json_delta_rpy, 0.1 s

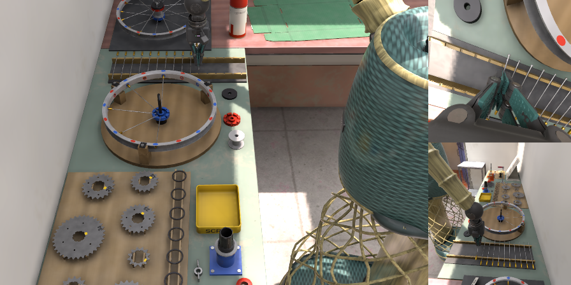R 691 -478 82, 1 0 -100, 97 25 1, 1. Base. Camera 375 949 1130, 12 -69 -72, -98 -18 0

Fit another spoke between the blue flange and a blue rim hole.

{"arm": {"position": {"x": 0.8, "y": 9.8, "z": 12.8}, "rotation": {"roll": 0.1, "pitch": 0.0, "yaw": 6.6}, "grip": 0.00}}
